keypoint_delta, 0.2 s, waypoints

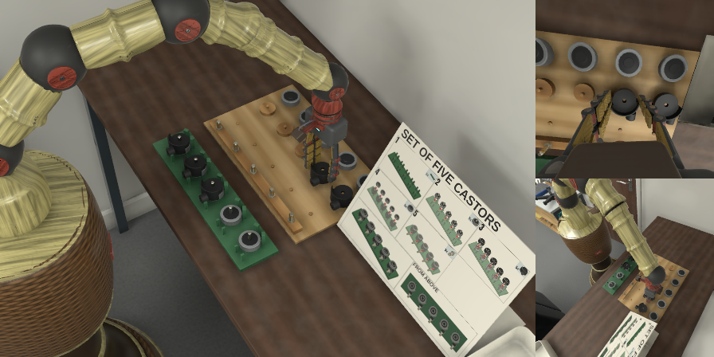R 123 1451 1240, 0 100 0, 65 0 -76, 54. Base. Camera 1491, 0 77 64, 100 1 0

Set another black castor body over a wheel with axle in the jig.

R500488500506500493494500508 B500500500
